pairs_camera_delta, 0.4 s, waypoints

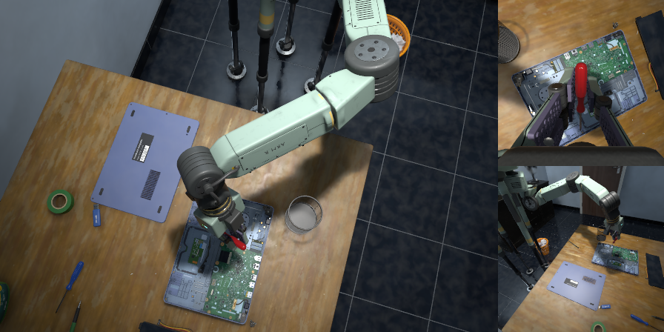R -32 159 900, 21 60 77, -63 69 -37, 13. Camera 1067, 0 -26 -97

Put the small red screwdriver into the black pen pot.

position x=+80 y=-23 z=-28 rotation rx=-14.2 ry=+18.4 rz=+11.5 grip=-4
